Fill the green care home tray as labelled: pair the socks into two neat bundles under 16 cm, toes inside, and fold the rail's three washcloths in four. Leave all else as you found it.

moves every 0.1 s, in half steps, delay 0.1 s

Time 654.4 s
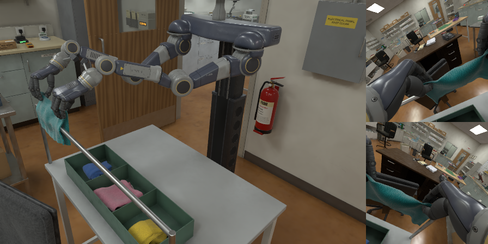C527 R358608503495594467431472433002t515535623i520553625m504552625r488555621l473553609e438604573 L390608470466594496569528566000t516466625i523450626m503451627r487447620l473450609e497592515

R521448516 L525450514
R528444519 L532446517l500501500
R537444520 L540444520
R546450522 L545450524
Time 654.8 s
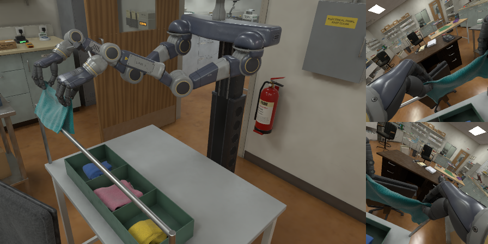C527 R363597507495594466431472434002t515535623i520553625m504552625r488555621l473553609e437602573 L395597474466594496569528566000t516465625i523450626m503451627r487447620l473451609e497593516

R550460523 L548460526
R552478521 L550478523
R553494520 L551494518e509534514
R555506516 L556508515
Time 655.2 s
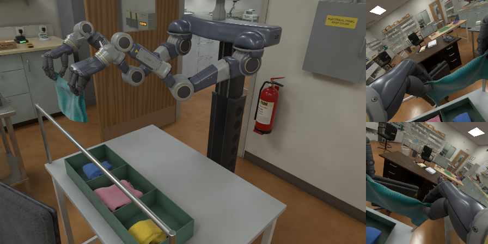C527 R373590512494594466431472434002t515535623i520553625m504552625r488555621l473553609e439605572 L405590479466594496569528566000t516466625i523450626m503451627r487447620l473451609e498598518

R559514514 L559514514
R563520512 L563520512
R568522509 L567524510
R567526508 L568528506
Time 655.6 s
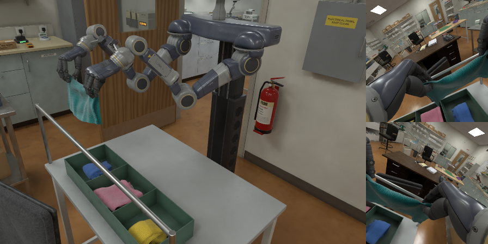C527 R386594515494594466431472434002t515535623i520553625m504552625r488555621l473553609e444614573 L418594482466594496569528566000t516465625i523450626m503451627r487447620l473451609e502609521

R565530506 L566530505
R565532504 L564532505
R563532502 L560532503
R558532503 L557532500
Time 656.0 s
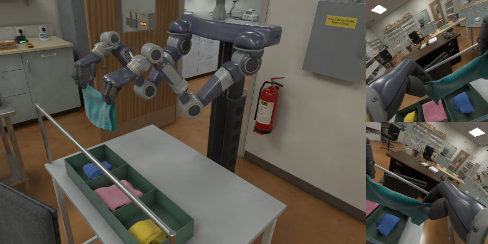C527 R401601516494594466431472434002t515535623i520553625m504552625r488555621l473553609e454626576 L433601483466594496569528566000t516465625i523450626m503451627r487447620l473451609e511623523

R553532502 L554532501
R552534501 L553534502
R553538500 L552538501
R551542498 L551542498
